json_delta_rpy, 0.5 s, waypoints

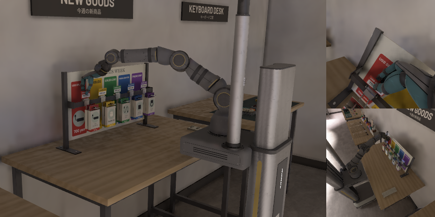R 658 277 276, 3 25 -97, 99 11 6, 0, tips 13 32 105, 18 45 106, 3 44 106. Base. Camera -687 1516 622, 57 -79 -22, -81 -59 3

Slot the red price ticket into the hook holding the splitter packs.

{"arm": {"position": {"x": -0.9, "y": -0.1, "z": -2.9}, "rotation": {"roll": 0.0, "pitch": 0.0, "yaw": 0.8}, "thumb": {"thumb_x": -0.5, "thumb_y": 1.5, "thumb_z": -0.5}, "index": {"index_x": 0.0, "index_y": -1.5, "index_z": -0.5}, "middle": {"middle_x": 0.1, "middle_y": -1.8, "middle_z": -1.1}}, "base": {"forward": 0.1, "left": 0.0, "turn_left": 0.0}}
